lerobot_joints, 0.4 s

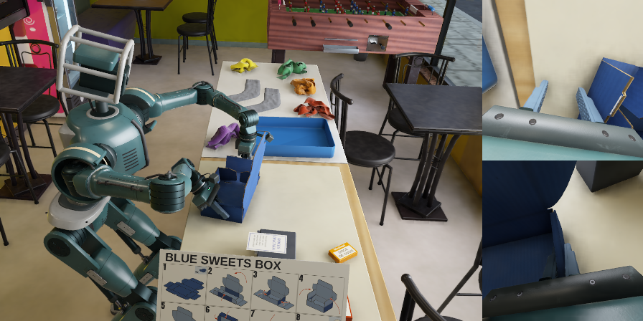R joints 102 23 -114 126 -133 86 -62, 443 -70 40, 69 -7 -72, -12 -99 -1, 9. L joints 85 53 -85 100 89 -90 40, 470 254 25, -1 -4 -100, -11 -99 4, 53. Torso joints 271. Base. Camera 626 -1171 964, -10 84 -54, 99 14 3
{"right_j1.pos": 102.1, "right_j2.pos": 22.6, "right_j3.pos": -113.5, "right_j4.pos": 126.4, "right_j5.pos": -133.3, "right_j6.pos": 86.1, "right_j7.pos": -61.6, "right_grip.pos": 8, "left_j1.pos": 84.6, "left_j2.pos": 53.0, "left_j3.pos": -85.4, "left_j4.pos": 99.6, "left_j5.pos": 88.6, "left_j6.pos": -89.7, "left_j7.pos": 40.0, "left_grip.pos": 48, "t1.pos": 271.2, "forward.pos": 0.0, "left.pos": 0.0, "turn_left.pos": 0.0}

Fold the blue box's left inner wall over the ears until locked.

{"right_j1.pos": 100.9, "right_j2.pos": 22.3, "right_j3.pos": -115.5, "right_j4.pos": 126.1, "right_j5.pos": -136.5, "right_j6.pos": 86.0, "right_j7.pos": -60.2, "right_grip.pos": 0, "left_j1.pos": 85.6, "left_j2.pos": 52.0, "left_j3.pos": -83.8, "left_j4.pos": 99.5, "left_j5.pos": 91.2, "left_j6.pos": -90.9, "left_j7.pos": 40.6, "left_grip.pos": 49, "t1.pos": 268.9, "forward.pos": -0.1, "left.pos": 0.1, "turn_left.pos": 0.0}
